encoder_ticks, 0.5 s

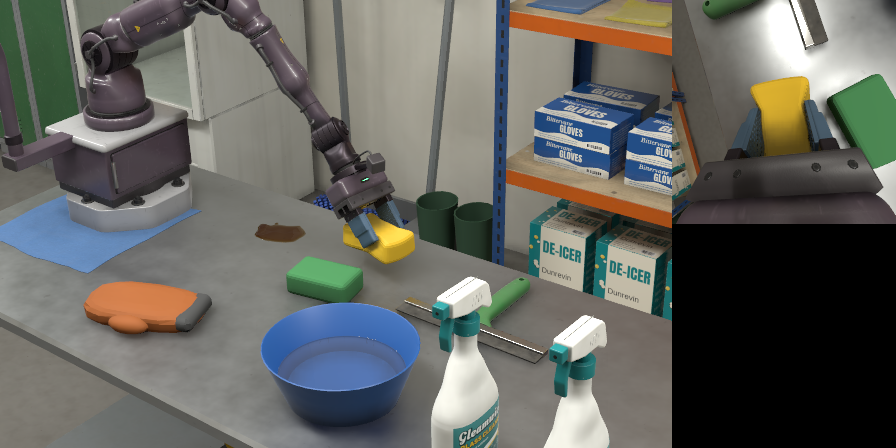R joints -4 58 9 91 -115 20 -54, 554 68 72, 64 -10 -76, -16 -99 0, 48. Camera 1571 -1219 926, -58 67 -45, 77 64 -5
1998,2706,2155,3088,735,2276,1438,48

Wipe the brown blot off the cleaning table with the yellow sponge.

1977,2572,2240,3364,644,2428,1625,46
